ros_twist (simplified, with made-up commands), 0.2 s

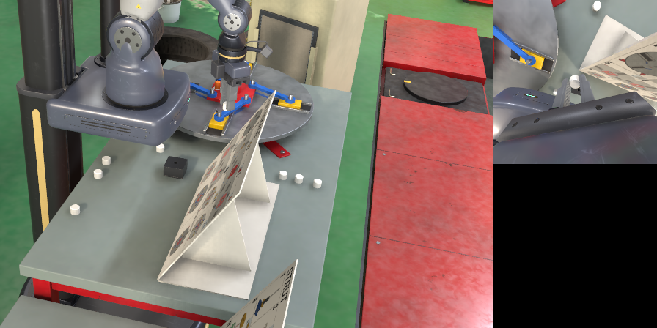R 295 3 190, 1 -1 -100, 65 -76 1, 20. Base. Camera 546 -1459 1011, -11 82 -56, 98 19 9

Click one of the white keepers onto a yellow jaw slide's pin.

twist: {linear: {x: -0.018, y: 0.243, z: -0.110}, angular: {x: 0.00, y: 0.02, z: -0.06}}
gripper: {position: 0.000}
cmd_vel: {linear: {x: 0.000, y: 0.000}, angular: {z: 0.00}}
